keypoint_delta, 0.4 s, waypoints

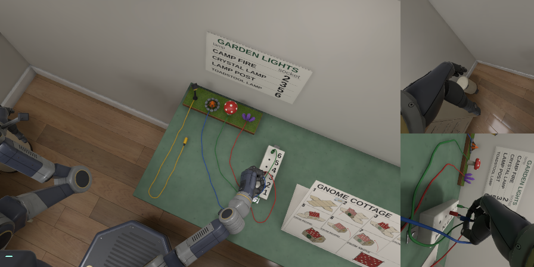R 235 1199 247, 83 48 28, -27 -9 96, 2, tips 18 34 107, 19 56 108, 7 45 62, -10 43 56, -22 42 51. L -618 1022 385, 1 100 6, 54 4 -84, 96, tips 15 12 123, 21 -106 124, 4 -106 125, -13 -107 122, -28 -104 102. Base. Camera 1287, 0 94 33, 100 0 0

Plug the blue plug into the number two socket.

R506504497499499504501500496t500504498i501494498m500500501r500500500l501500500 L500500500499500500499500500 B500500500
